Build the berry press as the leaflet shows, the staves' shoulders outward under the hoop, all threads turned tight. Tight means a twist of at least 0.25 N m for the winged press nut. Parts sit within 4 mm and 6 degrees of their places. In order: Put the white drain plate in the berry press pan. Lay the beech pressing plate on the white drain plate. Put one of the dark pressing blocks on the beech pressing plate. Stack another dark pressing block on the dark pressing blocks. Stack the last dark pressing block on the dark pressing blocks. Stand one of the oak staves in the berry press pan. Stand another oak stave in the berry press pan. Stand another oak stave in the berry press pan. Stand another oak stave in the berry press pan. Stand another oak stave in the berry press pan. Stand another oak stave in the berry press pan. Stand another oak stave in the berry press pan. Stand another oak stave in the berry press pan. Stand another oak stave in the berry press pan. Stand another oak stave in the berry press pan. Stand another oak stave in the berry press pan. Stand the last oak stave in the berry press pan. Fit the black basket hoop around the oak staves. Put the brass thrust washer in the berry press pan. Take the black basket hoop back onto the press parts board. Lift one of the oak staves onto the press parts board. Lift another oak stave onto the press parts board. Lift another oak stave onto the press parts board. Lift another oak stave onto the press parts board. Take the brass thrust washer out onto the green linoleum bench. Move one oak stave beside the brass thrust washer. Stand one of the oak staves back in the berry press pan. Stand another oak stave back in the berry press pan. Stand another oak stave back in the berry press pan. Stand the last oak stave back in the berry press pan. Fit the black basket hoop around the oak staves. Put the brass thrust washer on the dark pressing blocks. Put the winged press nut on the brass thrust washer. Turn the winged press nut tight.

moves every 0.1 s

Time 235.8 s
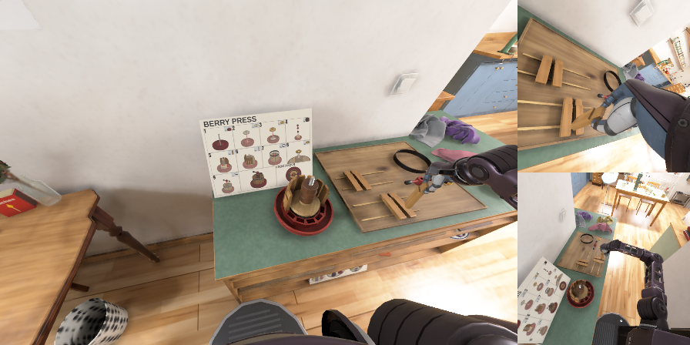C548 R622599330510599497536499593011t514523605i512556605m505537554r492536548l482534544e617558243

R427492480500474503500m500501498r500501498
R427492483500474504500e499503487
R426492487499474504500e500502497
R426492492499474504500e501501507
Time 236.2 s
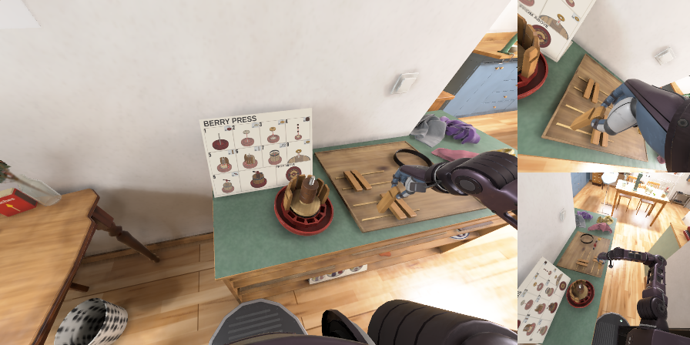C548 R595596324507600501503499600011t514523605i513557605m505538553r492537547l482535543e617558238

R425492496499474503500e501496520
R425492500499474503500e501493530
R424492502499474503500
R425492502499475504500
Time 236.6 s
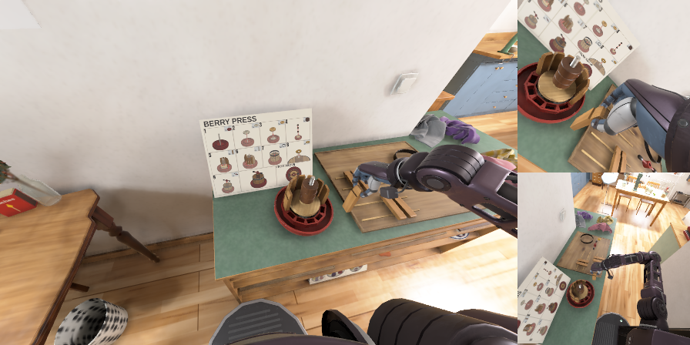C548 R567593323504600502470499595011t514523605i513557605m505538553r492537547l482535543e617556248

R424493502499474503500
R427497502499475503500
R432502502499477503500
R443512501498481503500
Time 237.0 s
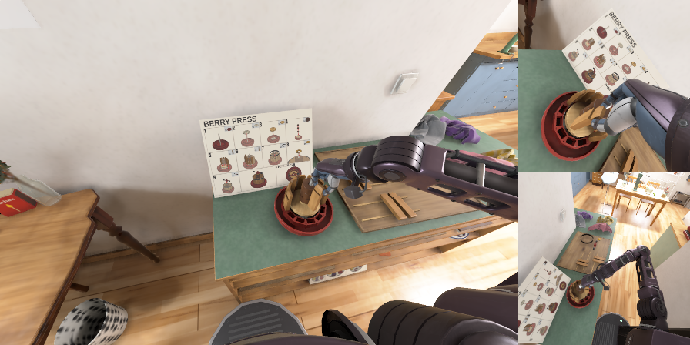C548 R541592324500600501442499581011t514523605i513557605m505538553r492537547l482535543e613550268

R455519501499485502500
R471524502499491501500
R483524502500495501500
R492519501t500512496
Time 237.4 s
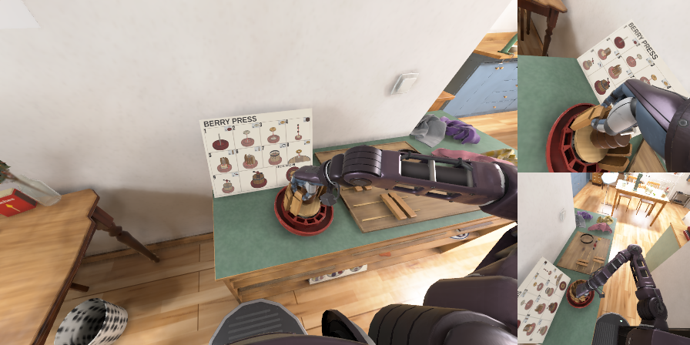C548 R530601324499600500433499574011t514523605i513557605m505538553r492537547l482535543e608549280

R496512500
R498505500t499508498i501491498
Rt500505499i501494499m500500501r500499501
Rm500500502l500500501
